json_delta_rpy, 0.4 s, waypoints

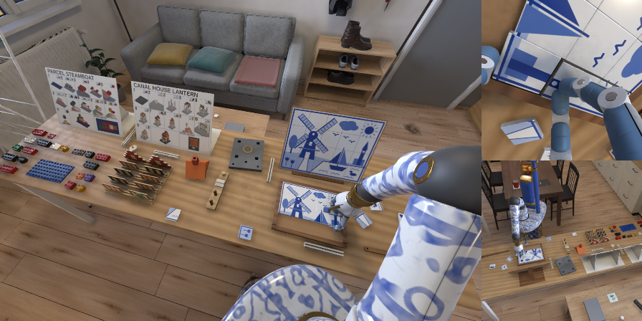R 479 141 39, 12 7 -99, 85 50 14, 40, tips 0 -71 147, 6 2 146, -6 2 146. Base. Head 45 54. Camera -8 203 790, 42 42 -81, 71 -71 0

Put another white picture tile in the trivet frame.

{"arm": {"position": {"x": 4.4, "y": 2.4, "z": -0.3}, "rotation": {"roll": 0.3, "pitch": -0.3, "yaw": -0.1}, "grip": 0.19, "thumb": {"thumb_x": 0.0, "thumb_y": -1.6, "thumb_z": -0.1}, "index": {"index_x": -3.7, "index_y": -0.5, "index_z": -1.3}, "middle": {"middle_x": 4.7, "middle_y": -0.7, "middle_z": -1.9}}, "base": {"forward": -0.1, "left": -0.1, "turn_left": 0.0}}
